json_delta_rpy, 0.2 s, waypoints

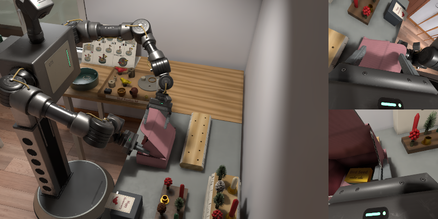R 577 -100 102, 93 0 -38, 0 -100 1, 2. L 600 -34 236, -9 -63 -77, -95 -18 26, 92. Base. Camera 845 -1036 1229, -15 74 -66, 98 22 2

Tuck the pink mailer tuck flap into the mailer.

{"right": {"position": {"x": 0.3, "y": 0.4, "z": 0.0}, "rotation": {"roll": 0.5, "pitch": 0.1, "yaw": -0.1}, "grip": 0.00}, "left": {"position": {"x": -20.6, "y": 0.9, "z": -38.3}, "rotation": {"roll": -0.1, "pitch": 0.0, "yaw": 0.1}}}
